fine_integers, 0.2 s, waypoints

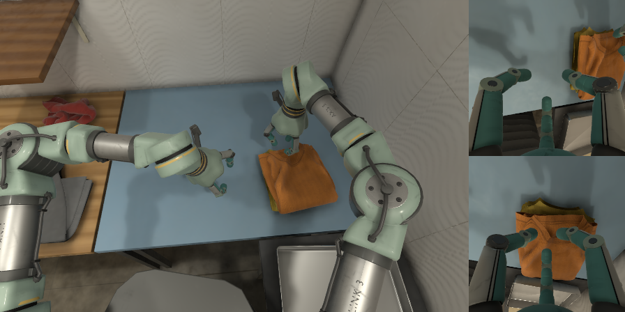R 628 -194 120, 1 -1 -100, -2 -100 1, 34, tips 0 -25 147, 22 13 147, -22 12 146. L 492 -26 140, 33 -25 -91, 68 -60 41, 54, tips 0 35 146, 31 -18 147, -30 -18 147. Base. Camera 199 -110 729, 51 8 -86, 14 -99 0
62803,-19430,12008,31342,-344,94,3426,0,-2498,14688,2189,1265,14701,-2193,1225,14634,49158,-2624,13968,25044,11384,2883,5401,0,3481,14649,3058,-1771,14673,-3010,-1761,14703,0,0,0

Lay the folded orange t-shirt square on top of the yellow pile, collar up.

61575,-18662,11669,31347,2328,24,3464,0,-2515,14648,2179,1258,14705,-2209,1222,14629,49165,-2622,13965,25042,11385,2884,5403,0,3535,14646,3064,-1782,14666,-3014,-1776,14697,7,-5,0
